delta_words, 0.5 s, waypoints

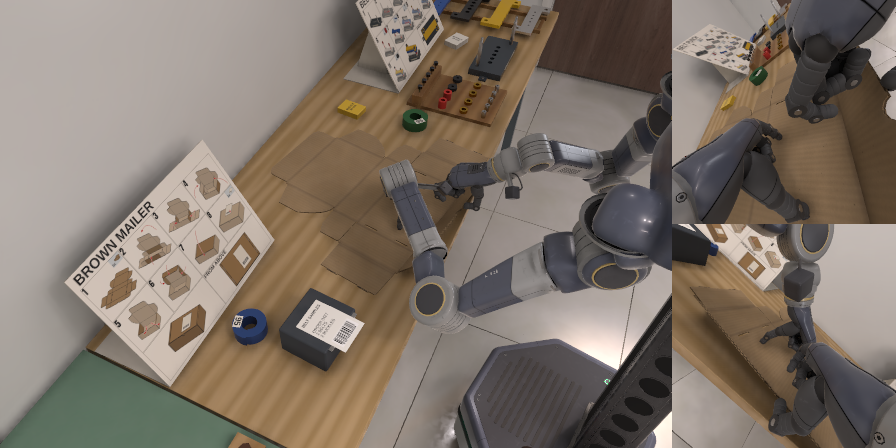R 266 1006 974, -17 98 4, -95 -18 27, 26, tips 16 19 106, 16 76 107, 6 44 74, -10 40 66, -22 39 59. L 148 1049 1010, -2 100 2, -18 2 -98, 70, tips 16 13 122, 15 -101 125, 6 -43 75, -10 -40 66, -22 -39 60. Base. Camera 1063, -1 74 67, 100 2 0

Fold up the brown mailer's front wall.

R right 41 down 20 away 4 tipaway 1 cw 1 tipleft 1 open 1t500499500i500500500m500500499r500499500l500500501 L down 19 near 2 tipnear 1 cw 1 tipright 1 close 15t503495501i503510503m500500500r500499499l500500500 B500500500
